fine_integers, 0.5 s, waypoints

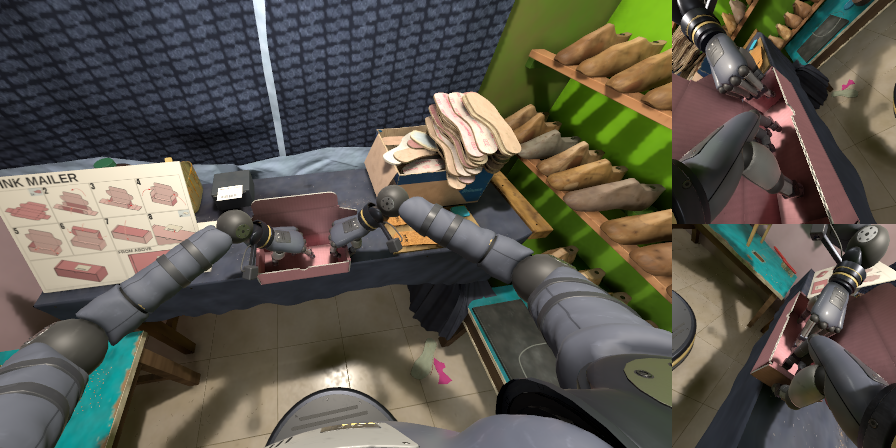R 504 -100 781, 7 4 -100, 2 100 4, 7, tips 15 29 124, 16 57 123, 7 46 63, -10 43 56, -22 41 51. L 520 36 765, 15 1 -99, -7 100 0, 62, tips 12 5 124, 14 -100 125, 6 -44 73, -10 -41 65, -21 -40 58. Base. Head -10 50. Camera 123 -13 1375, 64 -11 -76, -17 -98 0
50430,-9976,78063,352,30683,571,701,1497,2911,12397,1647,5669,12271,661,4556,6283,-994,4283,5601,-2203,4146,5083,52041,3644,76499,-1021,29881,92,6171,1219,470,12401,1414,-10006,12497,597,-4396,7276,-979,-4078,6468,-2098,-3967,5838,0,0,0,-1757,8717

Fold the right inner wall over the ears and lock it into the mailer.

50592,-10208,76863,306,30737,-628,85,1997,6911,10397,2171,2879,10813,661,4483,6230,-1008,4296,5663,-2130,4153,5131,52018,3992,75349,-1014,29986,98,5887,1469,367,12445,1442,-9730,12514,598,-4397,7287,-983,-4077,6480,-2144,-3974,5753,-1,2,0,-1760,8716
